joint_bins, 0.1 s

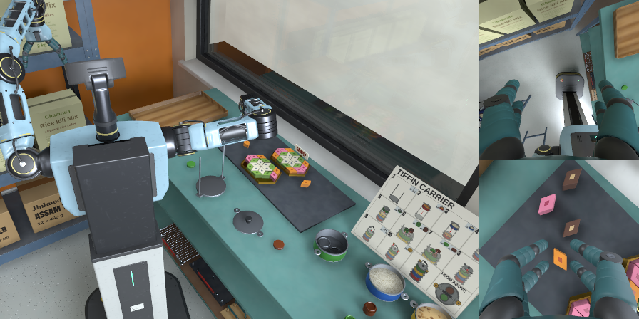R joints 50 107 -68 98 -91 54 -62, 386 -615 71, 30 -18 -94, -53 -85 -1, 31, tips 19 -24 131, 19 24 131, -19 25 131, -19 -24 131. L joints 143 9 -134 42 -33 111 -67, 511 164 439, 0 0 -100, 0 -100 0, 112, tips 19 66 131, 19 -66 131, -19 -66 131, -19 66 131. Torso joints 632. Base. Camera -946 9 1083, 71 -32 -62, -35 -93 8

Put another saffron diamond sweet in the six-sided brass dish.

127 127 126 127 128 126 128 72 128 128 128 128 128 128 128 128 128 128 128 128 128 128 128 128 128 128 128 255 128 128 128 128 128 128 128 128 128 128 128 128 128 128 128 128
